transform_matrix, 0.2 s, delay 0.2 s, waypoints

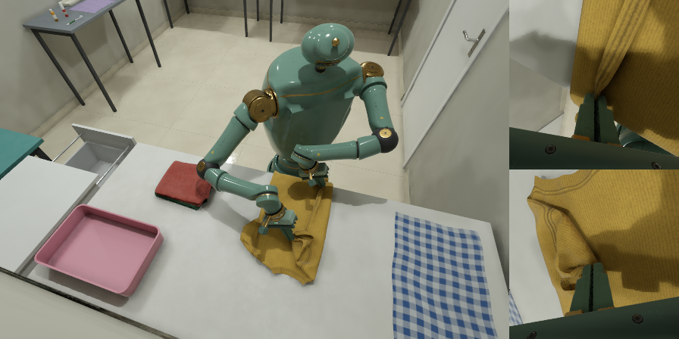R 495 -273 38, 43 28 -86, -54 -69 -49, 2. L 319 -40 29, 21 44 -87, -54 -69 -48, 3. Base. Camera 850 -512 964, -60 19 -78, 34 94 -3
right matrix: 0.727 -0.536 0.429 0.495 -0.671 -0.686 0.280 -0.273 0.144 -0.491 -0.859 0.038; gripper: 0.002
left matrix: 0.815 -0.539 0.213 0.319 -0.572 -0.690 0.444 -0.040 -0.092 -0.484 -0.870 0.029; gripper: 0.003
base: 0.000 0.000 0.000

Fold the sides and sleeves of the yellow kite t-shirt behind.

right matrix: 0.726 -0.531 0.437 0.494 -0.674 -0.678 0.294 -0.274 0.140 -0.508 -0.850 0.028; gripper: 0.001
left matrix: 0.815 -0.535 0.223 0.319 -0.572 -0.682 0.456 -0.039 -0.092 -0.499 -0.862 0.026; gripper: 0.000
